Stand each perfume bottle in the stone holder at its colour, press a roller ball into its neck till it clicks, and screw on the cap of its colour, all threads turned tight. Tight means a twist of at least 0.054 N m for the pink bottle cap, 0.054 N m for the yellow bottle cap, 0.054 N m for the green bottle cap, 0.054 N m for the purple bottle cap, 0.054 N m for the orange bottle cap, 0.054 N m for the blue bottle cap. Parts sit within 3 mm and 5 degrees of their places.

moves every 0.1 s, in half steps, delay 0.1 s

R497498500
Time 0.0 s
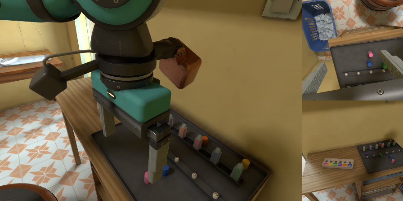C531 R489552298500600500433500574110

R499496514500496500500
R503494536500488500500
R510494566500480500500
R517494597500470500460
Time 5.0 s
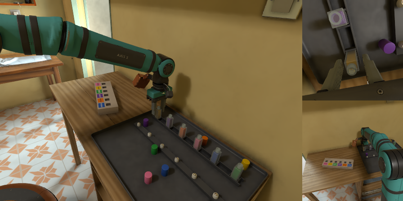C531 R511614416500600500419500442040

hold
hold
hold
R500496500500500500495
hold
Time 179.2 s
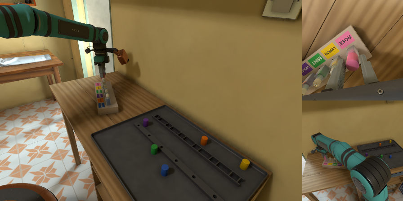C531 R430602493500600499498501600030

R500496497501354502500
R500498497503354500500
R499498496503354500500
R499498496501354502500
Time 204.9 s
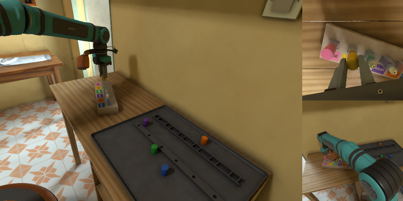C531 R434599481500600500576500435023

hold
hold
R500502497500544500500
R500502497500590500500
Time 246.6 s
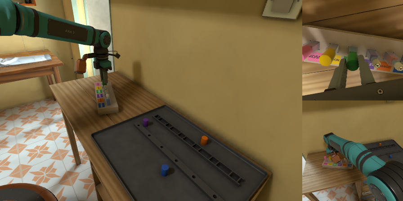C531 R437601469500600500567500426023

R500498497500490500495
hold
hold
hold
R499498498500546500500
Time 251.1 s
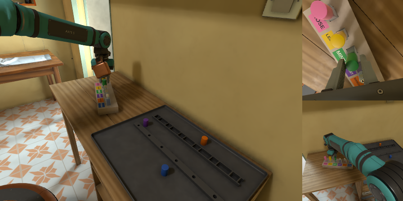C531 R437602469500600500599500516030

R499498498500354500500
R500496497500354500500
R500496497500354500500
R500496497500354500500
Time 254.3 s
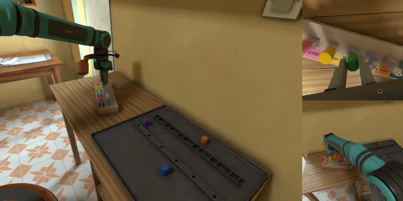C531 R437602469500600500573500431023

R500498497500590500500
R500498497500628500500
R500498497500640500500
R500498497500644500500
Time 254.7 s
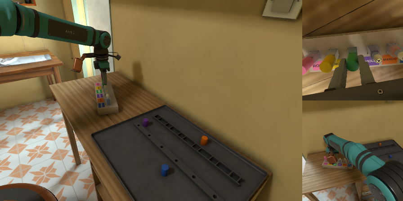C531 R437602469500600500533500406023

R500498497500646500500
R500498497502646499500
R499498498502646499500
R499498498502646499500
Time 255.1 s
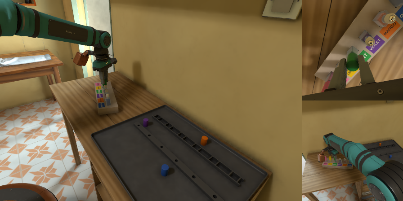C531 R437602469500600500454500411023

R499500498502646499500
R500500497502646499500
R500500497502646499500
R500500497502646499500
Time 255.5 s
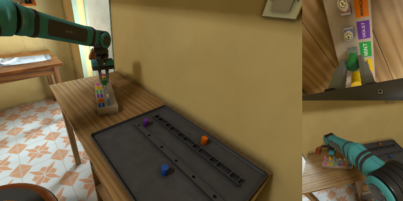C531 R437602469500600500404500472023

R500500497502646499500
R502500499502646499500
R502500499502646499500
R502500499499646498500
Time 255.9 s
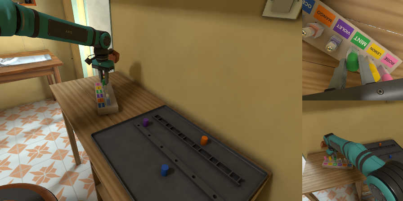C531 R437602469499600500414499551023

R502500499499646498500
R499500498499646498500
R500500497500646497500
R500500497500646497500
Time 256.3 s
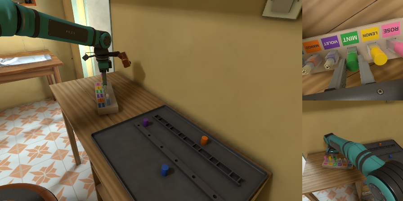C531 R437602469499600500478500597023

R500500497500648500500
R502500499500648500500
R502500499500646500500
R502500499499646498500
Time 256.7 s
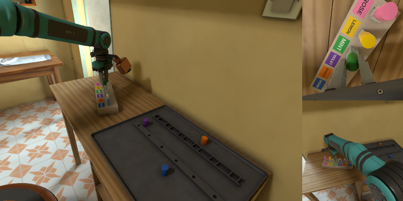C531 R437602469500600500556500583023

R500500497499646498500
R500500497499640498500
R500500497500632500500
R500500497500610500500
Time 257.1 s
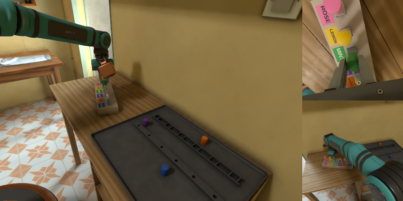C531 R437602469500600500598500517023

R502500499500584500510
R500500497500552500507
R500498497500528500500
hold
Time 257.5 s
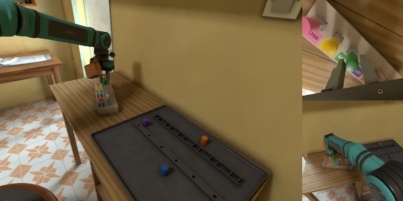C531 R437603469500600500596500472030

R499496498
hold
hold
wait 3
R500498497502454499500
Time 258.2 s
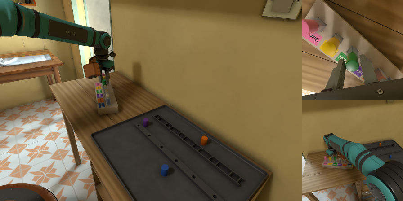C531 R437603469500600500595500469030

R500498497502410499500
R500498497500374500500
R500496497500360500500
R499496498500356500500
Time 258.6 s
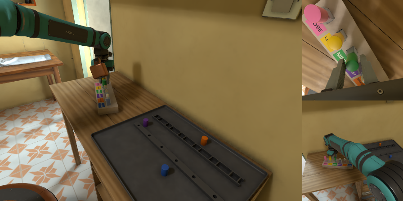C531 R437603469500600500600500506030

R499496498502356499500
R499498498502356499500
R500498497502356499500
R500498497500356500500
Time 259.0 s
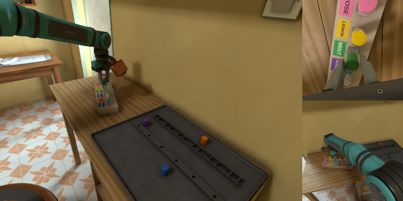C531 R437603469500600500565500576030

R500496497500356500500
R500496497500356500500
R499496498502356499500
R499498498502356499500
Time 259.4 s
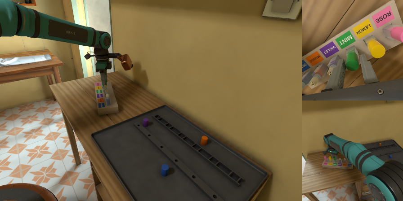C531 R437603469500600499491501600030

R499498498501356502500
R500498497501356502500
R500498497501360502500
R500496497500370500500
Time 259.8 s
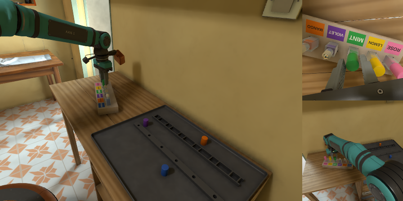C531 R437603469500600500422500562030

R500496497500392500500
R500496497500418500490
R500498497501448502500
hold
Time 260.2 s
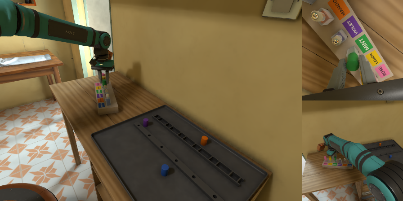C531 R437603469500600500400500502023

R499498498500490500495
hold
hold
hold
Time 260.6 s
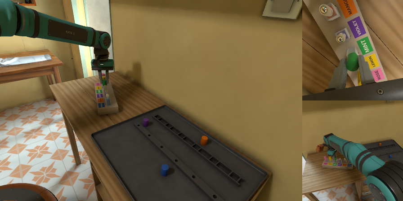C531 R437603469500600500400500491023

R500498497501544502500
R500498497501590502500
R500498497500626500500
R499498498500638500500
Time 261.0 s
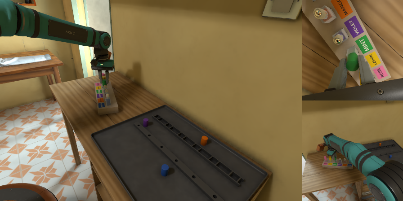C531 R437603469500600500400500509023

R499498498499642498500
R499498498502644499500
R499498498502644499500
R499498498502644499500
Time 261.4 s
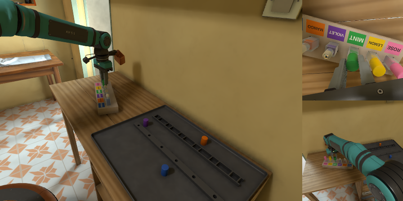C531 R437603469500600499436500577023

R499498498500644500500
R500498497500644500500
R502498499500644500500
R502498499500644500500
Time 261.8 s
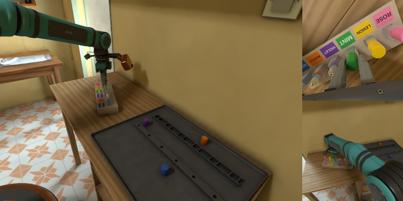C531 R437603469500600500511500599023

R500498500499646498500
R500498500499646498500
R499498498500646500500
R499498498502640499500
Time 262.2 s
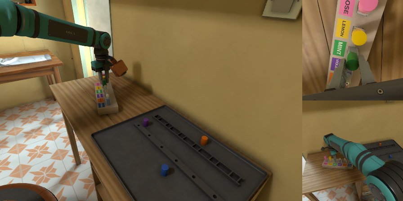C531 R437603469500600500579500561024

R500498497500632500500
R502498499500610500500
R502498499500582500510
R500498497500552500500
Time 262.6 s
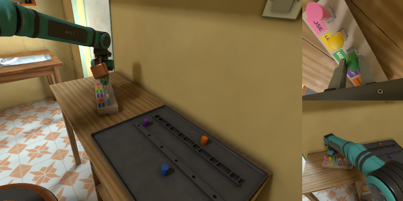C531 R437603469500600500600500493024

R500498497500528500500
hold
hold
hold
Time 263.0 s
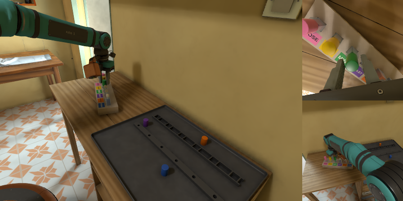C531 R437603469500600500595500470034

R499494498
R499474498
R502452496500496500504
R511428486500480500500
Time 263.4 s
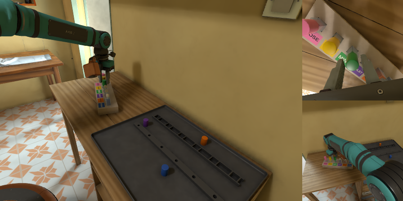C531 R437601469500600500595500470035

R524422470500460500500
R549438443500432500500
R570464418500410500500
R586486402500396500500
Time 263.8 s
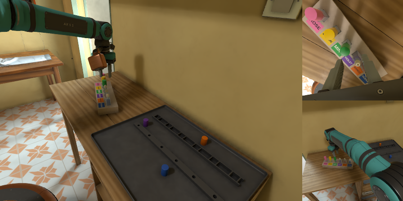C531 R442591464500600500600500494038

R591494396500390500500
R594496393502388499500
R592498392502386499500
R594498390502386499500
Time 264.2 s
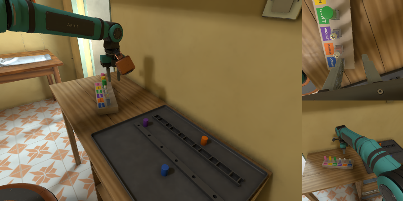C531 R457590448499600500586500552038

R592500392499386498500
R594502393499386498500
R594506393499386498500
R594512393500386497500
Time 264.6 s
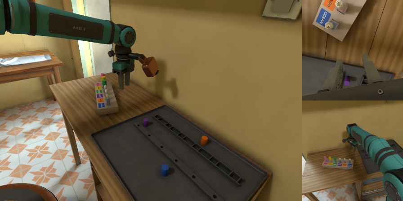C531 R472590431499600500538500593038

R591520393500388497500
R588532395500388497500
R584546401499388498500
R573566415500386500500
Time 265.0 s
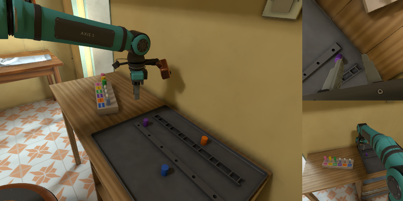C531 R487594415500600500476500597038

R560582431500388500500
R539584456500402500500
R520576474499420498500
R507550489499450498500
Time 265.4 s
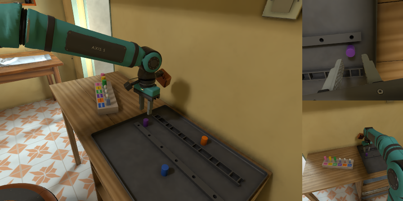C531 R496606404499600500426500567038

R501526494500474500500
hold
hold
R498498501
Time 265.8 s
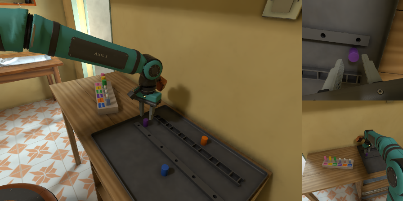C531 R497612403500600500416500554038

hold
hold
hold
R497498503
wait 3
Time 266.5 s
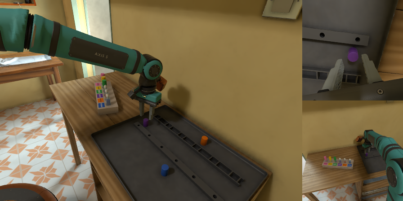C531 R497612404500600500416500554038

hold
R496518501
R496536501
R496544501
R497538500
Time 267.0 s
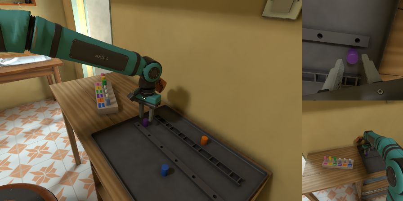C531 R497615404499600500416500554038

R497522500
hold
hold
R497500500502500499482
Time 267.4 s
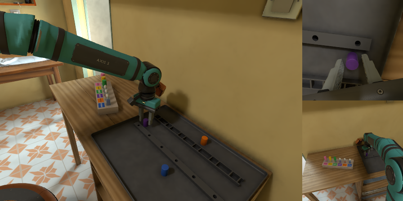C531 R496619404500600500416500554038

hold
hold
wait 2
R499498498499500498495
hold
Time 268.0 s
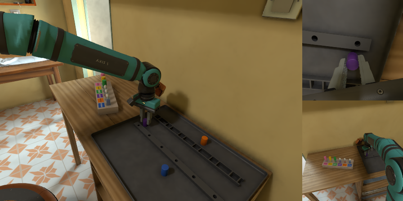C531 R496619404500600501416500554023

hold
hold
R498474501500478500500
R497446503500452500500
R488412510500420500500
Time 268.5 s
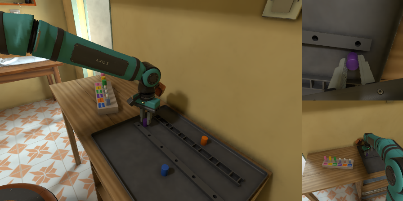C531 R496619404500600500415500552023

R475390523500398500500
R454384542500382500500
R435394563498376501500
R416414581498374501500
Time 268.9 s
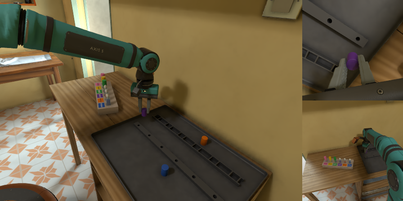C531 R493604407501600500400501505023

R403436594498372501500
R394458598500372503500
R391474604501372502500
R389484605501372502500
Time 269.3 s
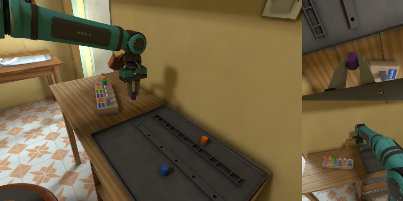C531 R480592421501600500421500438023

R389492605501372502500
R389498605498372501500
R389500605498372501500
R391500604500372500500
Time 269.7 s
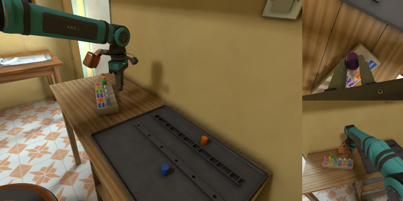C531 R462590437501600500481500402023

R397500599501376502500
R415506579501390502500
R437512559501410502500
R462512533501442502500
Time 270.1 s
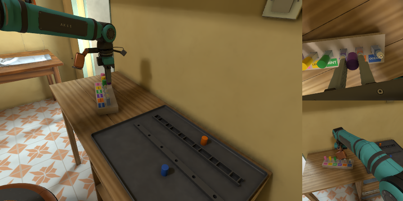C531 R446591453501600500548500412023

R481506515
R494500502500490500500
R499498498
hold
